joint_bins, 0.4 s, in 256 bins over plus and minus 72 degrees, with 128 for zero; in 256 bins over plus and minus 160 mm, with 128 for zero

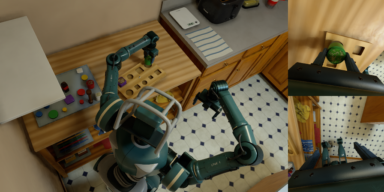R joints 149 29 -121 100 -41 87 -125, 386 -124 291, 1 0 -100, 0 -100 0, 110. L joints 94 44 -90 55 91 -93 5, 586 395 90, 1 -1 -100, -9 -100 1, 55. Torso joints 328. Base. Camera -302 -172 1299, 45 28 -85, 65 -75 10

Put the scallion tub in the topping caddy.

128 128 128 128 128 128 128 255 122 129 128 131 127 133 129 104 128 128 128 128
